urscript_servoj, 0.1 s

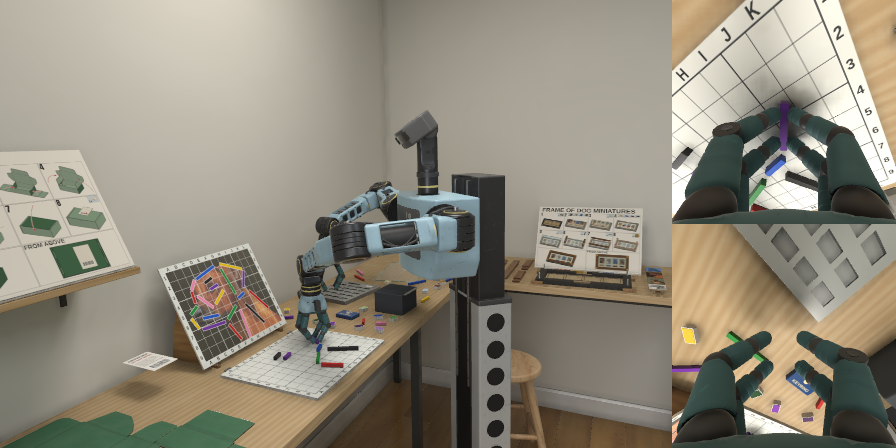R joints 56 104 -72 138 -96 74 39, 298 -361 86, 0 1 -100, -100 6 0, 25, tips 19 -20 131, 19 21 131, -19 20 131, -19 -20 131. L joints 91 8 -111 90 -89 69 -81, 411 -31 25, 0 1 -100, -96 -28 0, 5, tips 19 11 131, 19 -10 131, -19 -11 131, -19 10 131. Torso joints 656. Base. Camera 600 1410 585, -18 -97 -15, -98 19 -4
servoj([0.9804, 1.8134, -1.2572, 2.4038, -1.6757, 1.2867, 0.6821]) # right
rq_move(198) # right
set_thumb([0.019, -0.020, 0.131]) # right
set_index([0.019, 0.021, 0.131]) # right
set_middle([-0.019, 0.020, 0.131]) # right
set_ring([-0.019, -0.020, 0.131]) # right
servoj([1.5798, 0.1321, -1.9424, 1.5746, -1.5619, 1.2063, -1.4224]) # left
rq_move(244) # left
set_thumb([0.019, 0.011, 0.131]) # left
set_index([0.019, -0.010, 0.131]) # left
set_middle([-0.019, -0.011, 0.131]) # left
set_ring([-0.019, 0.010, 0.131]) # left
set_torso([0.656])
set_base([0.000, 0.000, 0.0000])

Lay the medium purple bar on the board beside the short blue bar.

servoj([1.0111, 2.0724, -1.3701, 2.3531, -1.5951, 1.1775, 0.3155]) # right
set_ring([-0.019, -0.021, 0.131]) # right
servoj([1.5730, 0.1301, -1.9475, 1.5719, -1.5708, 1.1965, -1.4199]) # left
rq_move(255) # left
set_thumb([0.019, 0.006, 0.129]) # left
set_index([0.019, -0.002, 0.127]) # left
set_middle([-0.019, -0.004, 0.128]) # left
set_ring([-0.019, 0.003, 0.128]) # left
set_torso([0.655])
set_base([0.000, 0.000, 0.0003])
